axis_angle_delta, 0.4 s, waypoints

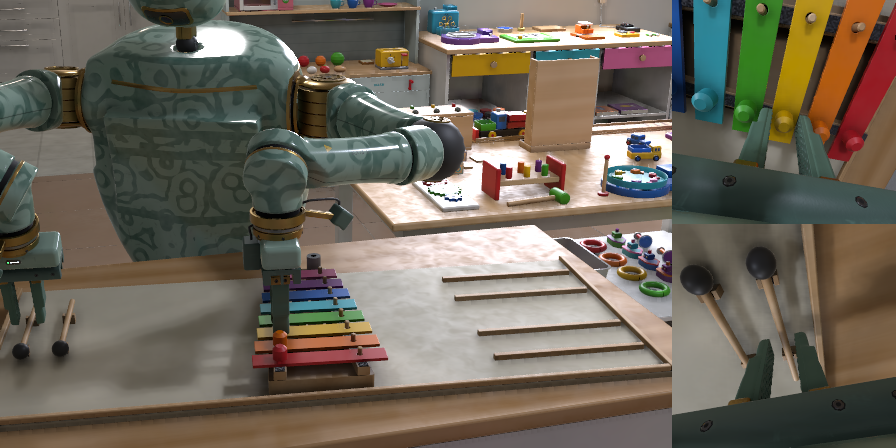R 575 -97 904, -24 -8 -97, 31 -95 0, 23. L 576 257 925, 0 0 -100, 96 29 0, 25. Base. Camera 1627 495 1456, -93 -15 -35, -16 99 0

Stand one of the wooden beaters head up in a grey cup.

right position: -0.4 -0.2 -1.5; rotation: 0.57 0.79 -0.23 0.1
left position: 0.0 0.0 0.0
base: 0.0 0.0 0.0
